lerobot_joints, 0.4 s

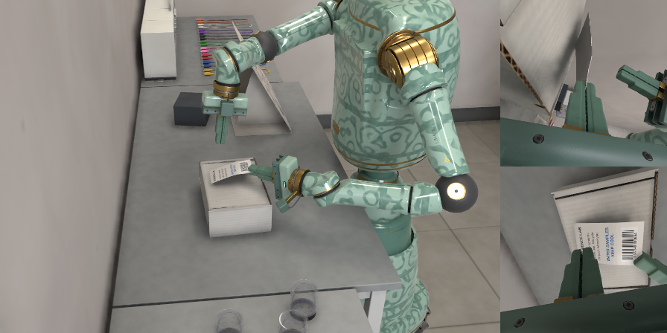R joints 80 -14 -67 63 96 -120 16, 506 131 184, 14 9 -99, -99 -4 -15, 1. L joints -13 44 -13 120 -61 15 2, 426 191 117, 74 -67 -9, 13 1 99, 0. Torso joints 328. Base. Camera 624 1391 856, -13 -85 -51, -99 15 1
{"right_j1.pos": 79.8, "right_j2.pos": -13.8, "right_j3.pos": -67.0, "right_j4.pos": 62.9, "right_j5.pos": 96.4, "right_j6.pos": -120.1, "right_j7.pos": 16.4, "right_grip.pos": 1, "left_j1.pos": -12.5, "left_j2.pos": 44.2, "left_j3.pos": -13.0, "left_j4.pos": 119.6, "left_j5.pos": -61.1, "left_j6.pos": 15.1, "left_j7.pos": 1.9, "left_grip.pos": 0, "t1.pos": 328.1, "forward.pos": 0.0, "left.pos": 0.0, "turn_left.pos": 0.0}

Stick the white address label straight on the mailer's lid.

{"right_j1.pos": 77.6, "right_j2.pos": -17.4, "right_j3.pos": -68.3, "right_j4.pos": 57.1, "right_j5.pos": 88.5, "right_j6.pos": -112.8, "right_j7.pos": 12.0, "right_grip.pos": 0, "left_j1.pos": -13.9, "left_j2.pos": 39.8, "left_j3.pos": -11.9, "left_j4.pos": 117.0, "left_j5.pos": -61.4, "left_j6.pos": 17.3, "left_j7.pos": -2.7, "left_grip.pos": 0, "t1.pos": 328.2, "forward.pos": 0.1, "left.pos": -0.1, "turn_left.pos": 0.0}
